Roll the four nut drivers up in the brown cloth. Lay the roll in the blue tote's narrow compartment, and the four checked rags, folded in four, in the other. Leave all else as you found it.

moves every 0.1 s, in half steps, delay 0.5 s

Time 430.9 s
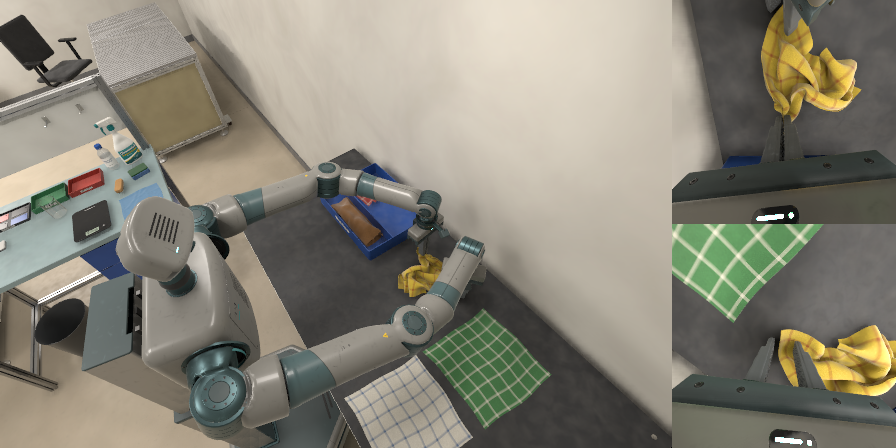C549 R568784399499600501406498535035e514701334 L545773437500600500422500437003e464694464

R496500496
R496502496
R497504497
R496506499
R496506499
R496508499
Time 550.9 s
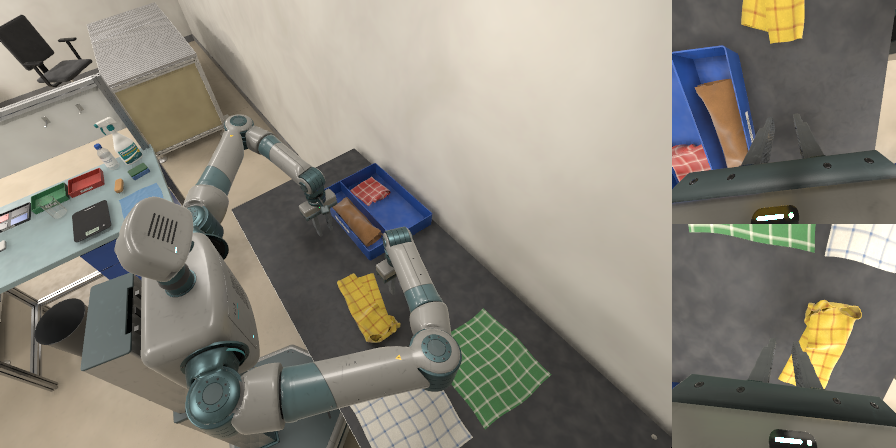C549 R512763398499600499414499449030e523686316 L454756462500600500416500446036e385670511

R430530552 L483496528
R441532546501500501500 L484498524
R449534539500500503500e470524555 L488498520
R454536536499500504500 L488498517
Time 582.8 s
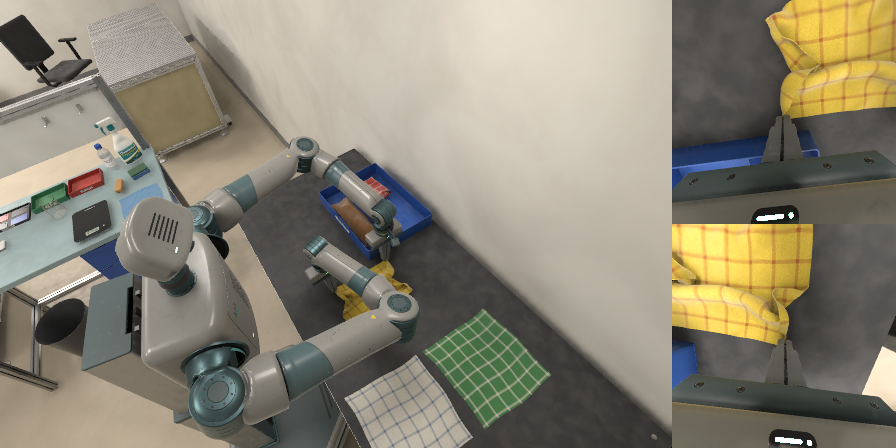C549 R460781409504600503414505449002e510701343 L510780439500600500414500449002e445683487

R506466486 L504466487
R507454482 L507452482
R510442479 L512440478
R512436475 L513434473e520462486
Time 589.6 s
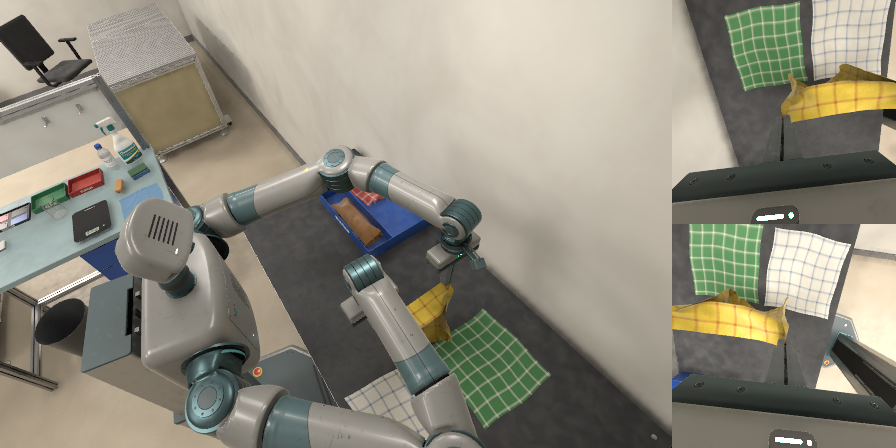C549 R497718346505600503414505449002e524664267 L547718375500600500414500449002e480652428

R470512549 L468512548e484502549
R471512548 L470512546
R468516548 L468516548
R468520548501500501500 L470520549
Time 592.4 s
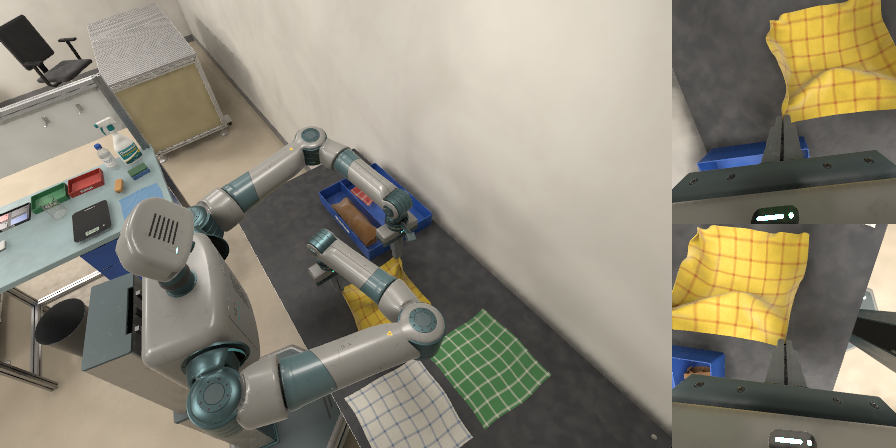C549 R467757396504600503414505449002e519688330 L518756425500600500414500449002e455670479

R486540520 L487540521
R487536518 L487536518
R490532515 L490532515
R490530513 L490530513e497512503
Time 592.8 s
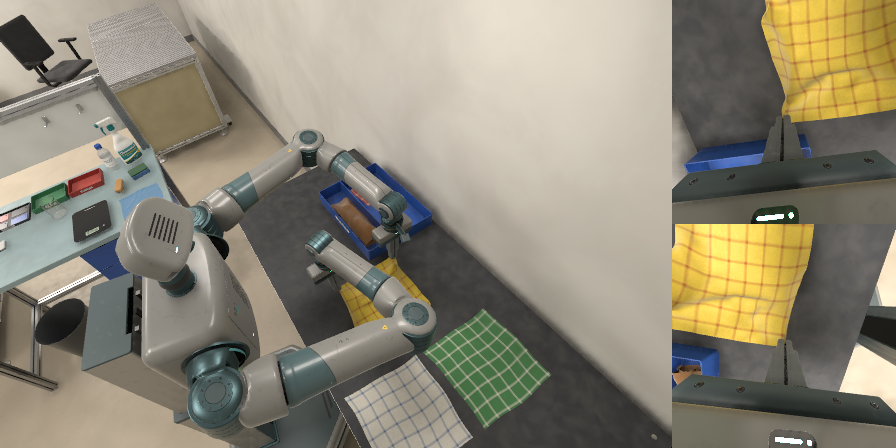C549 R465764400504600503414505449002e516694335 L515763430500600500414500449002e451674482

R491528511e490518510 L490530510e497512503
R491528511 L491526511
R493526510 L493526510
R491530508 L491528511
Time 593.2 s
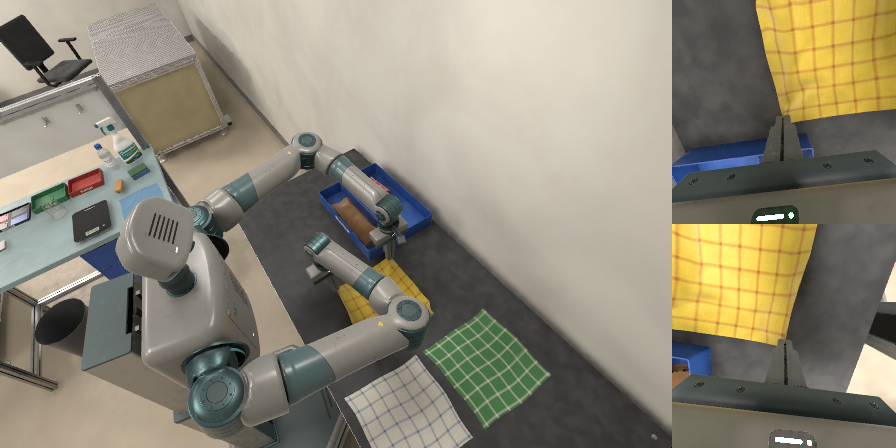C549 R463771404504600503414505449002e513698338 L513770434500600500414500449002e449678484

R493524507 L493524507
R494518506 L493518504
hold
hold
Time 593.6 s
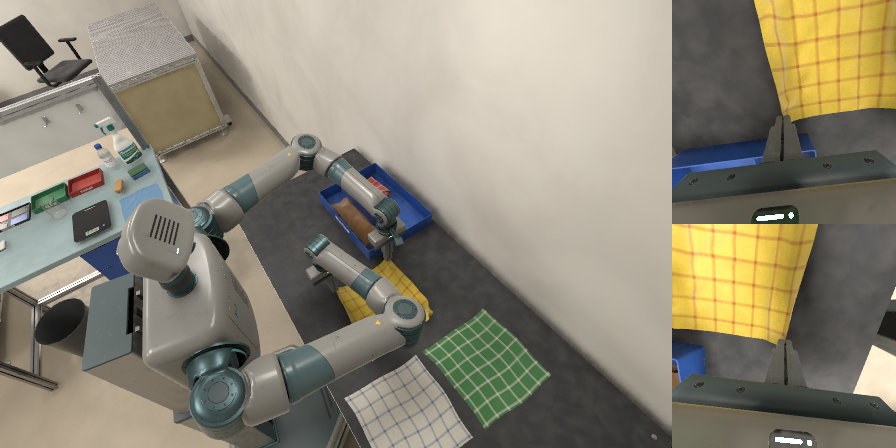C549 R461776407504600503414505449002e511701340 L512776436500600500414500449002e448680485

hold
hold
hold
hold
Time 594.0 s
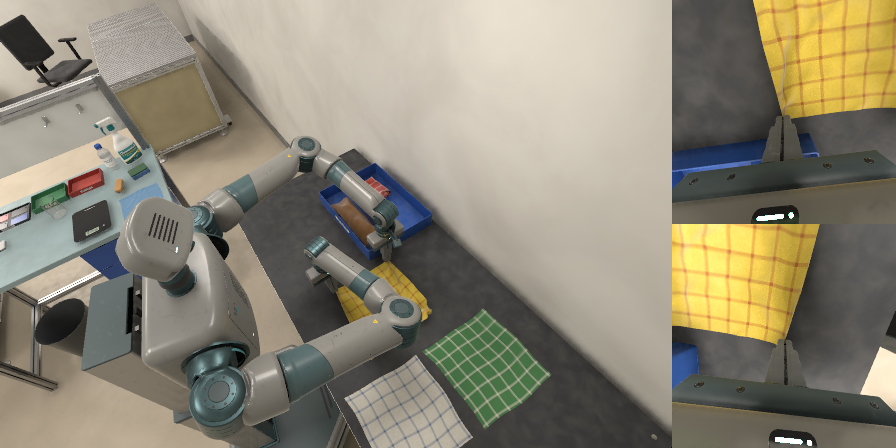C549 R460780408504600503414505449002e510704341 L511780437500600500414500449002e447682485

R500500494
hold
hold
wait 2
R497498497500500497510 L500498500497500506510
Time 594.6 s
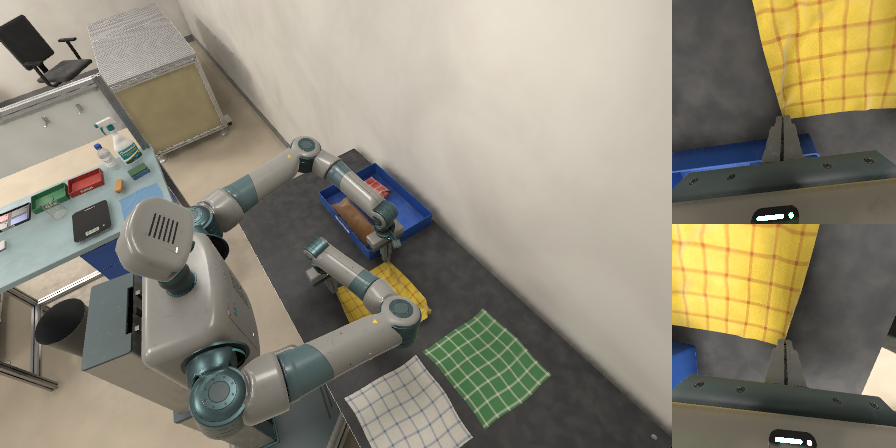C549 R460781408504600503414505449002e510704341 L510780438500600500414500449002e447682485

R497498497501500496518 L501498499493500513518
R496498496504500490500 L503498500490500518500
R496498496509500486500 L504498499488500520500
R492496494510500485500 L506498500491500517500
R490496493509500486500 L507498501493500513500
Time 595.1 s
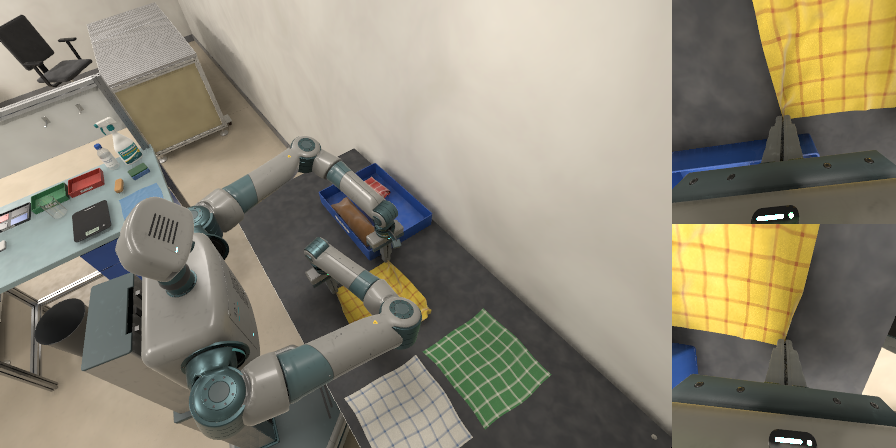C549 R460781408504600503414505449004e510704341 L510780438500600500414500449002e447683485

R489498491 L508498503494500508500
R486498491503500494503 L510496504497500506503
R482496487503500497500 L515496507499500504500
R478494486503500497500 L521494510
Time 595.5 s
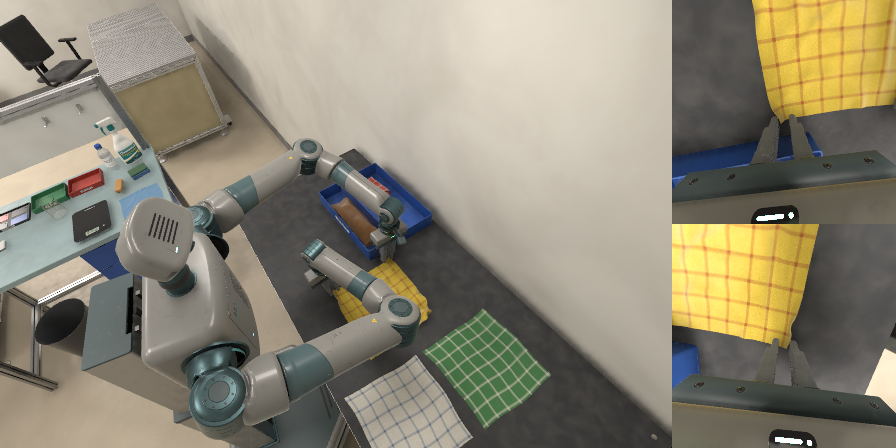C549 R460781408510599506414512450020e509704342 L511780438490599494415488449020e450684483

R475490483501500496500 L524490513500500503500
R476484481501500496504 L521482510499500501504
R489472477500500500500 L514470506500500500500
R505458470499500504503 L507456501503500494503e504472501
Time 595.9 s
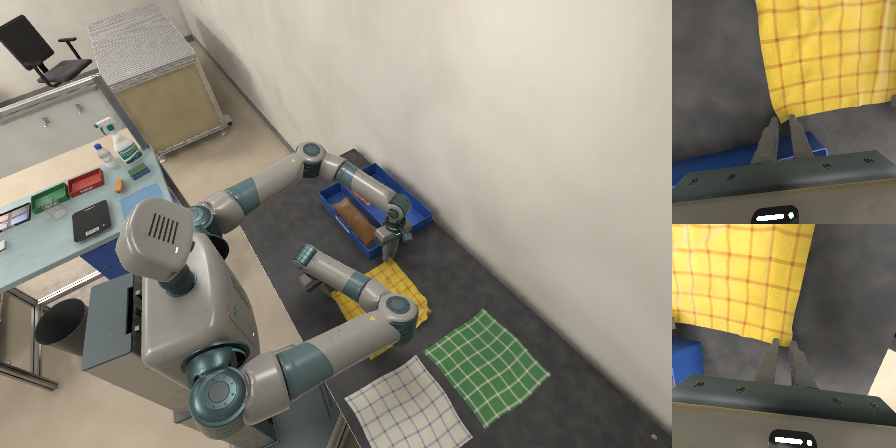C549 R458781407515598509415518450023e508704343 L513780439484598491415482450023e452686481

R519452462494500508500 L504450496506500492500
R526454455494500508503 L501452493507500490503
R539464442493500510500 L496464487506500492500
R552474430496500510500 L489474483504500490500
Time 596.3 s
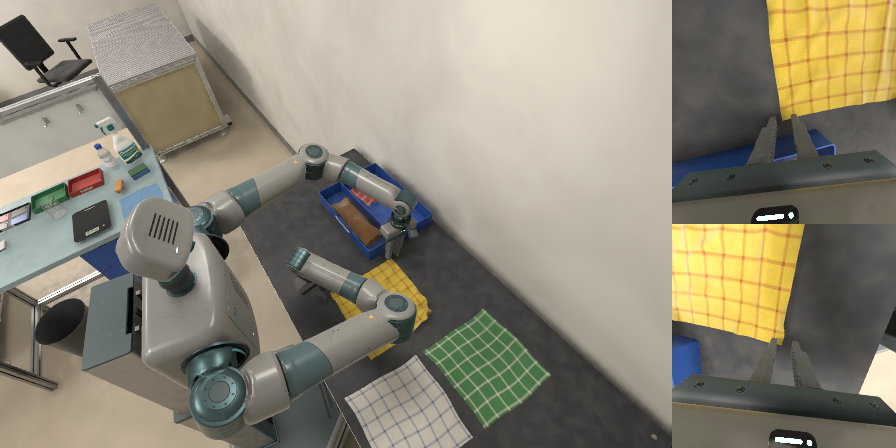C549 R454779404518598510416521450027e508704345 L517779441483598490416480450027e454685479

R563482422494500508500 L479482476503500492500
R570488417496500507505 L472486471504500493505
R574490422496500507500e537472383 L461490466503500494500
R579492423496500507500 L455490463503500494500
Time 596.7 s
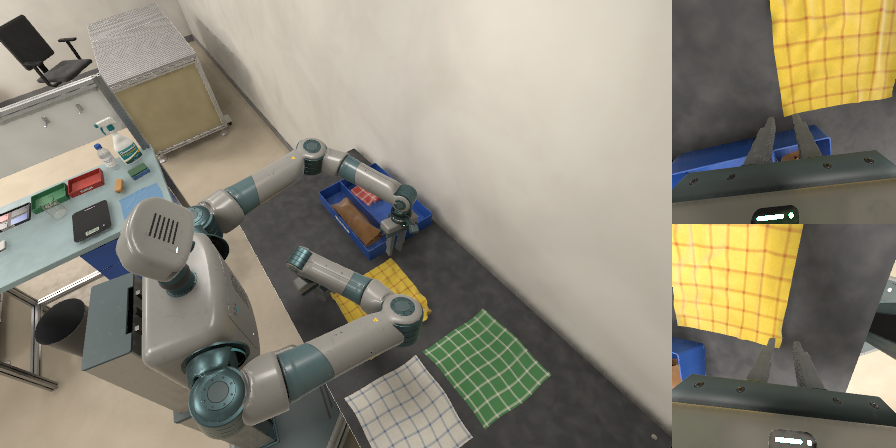C549 R457772398514599508415516450033e514699337 L518771441487599493415485450033e452679481

R584494432 L447494457503500494500
R587498440496500504504 L443496455503500494504
R590504457496500504500 L440504453504500496500e494494506
R591510476497500506500 L441510454504500496500
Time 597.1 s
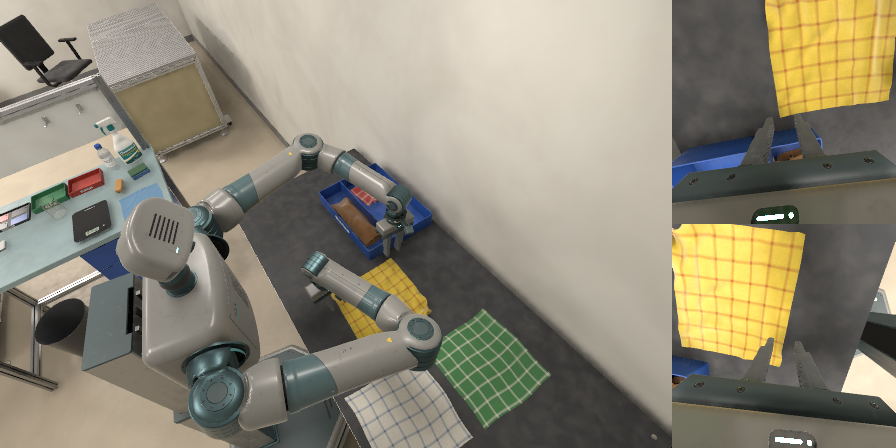C549 R468769385508600505414510449038e521695318 L515768437492600495414491449038e450677483

R589520491497500506500 L443520455504500496500
R589524502499500504503 L445524458501500496503
R586530511497500503500 L445530461500500497500
R582530518 L450530463500500497500
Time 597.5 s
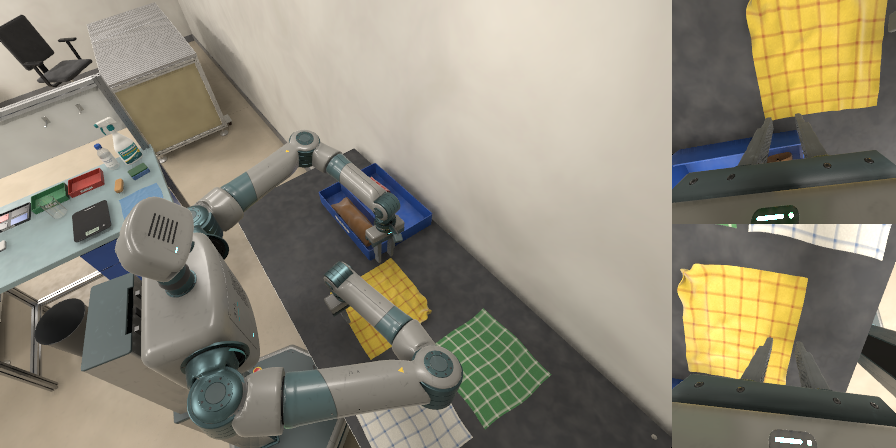C549 R483768374505600503414506449042e525691300 L506768430496600497414495449042e447676486

R569526519499500501500 L457528467
R552520516 L465520473501500499500
R530510510 L479512484
hold
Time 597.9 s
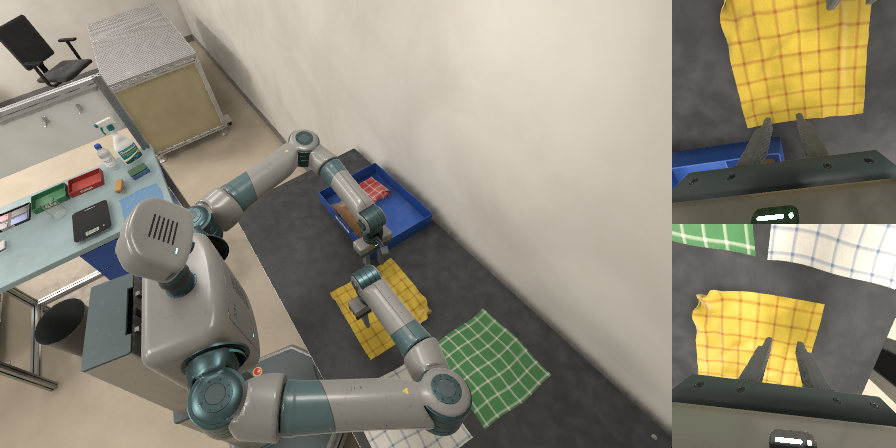C549 R499772373501600501414502449045e525691293 L497771423499600500414499449045e447677486

hold
hold
hold
hold
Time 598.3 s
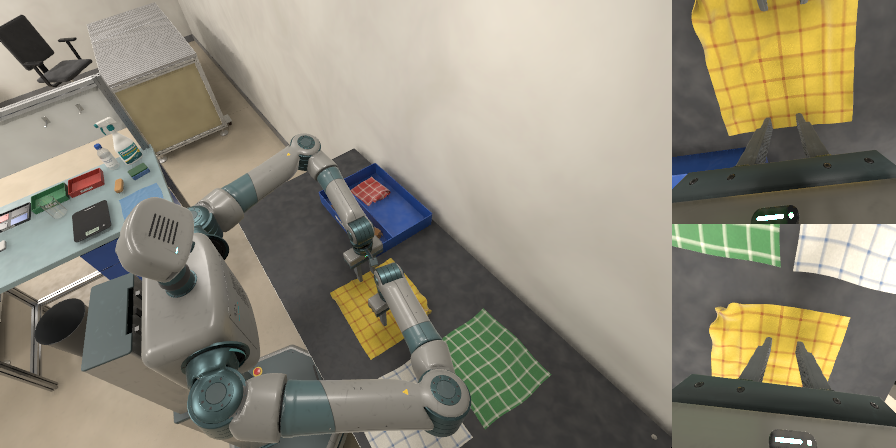C549 R510776376499600500414500449045e525693294 L490776417500600500414500449045e448680485

hold
hold
hold
R500512500500500500504 L497512500500500500504
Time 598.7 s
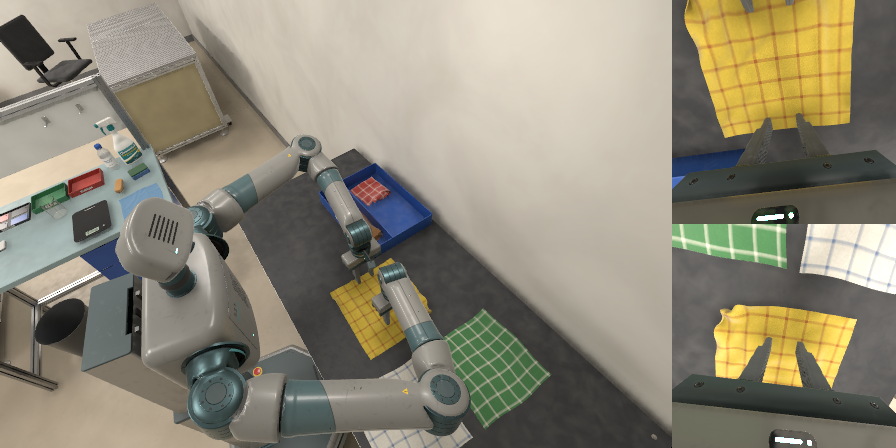C549 R511776377500600501414500449045e525693294 L489776417500600500414500449045e448681485

R501524501500500500505 L497524500500500500505
R500534503 L496534499
R499532501 L497532497
R500526500e497510508 L499526499
R499522499 L499520499
L499512499
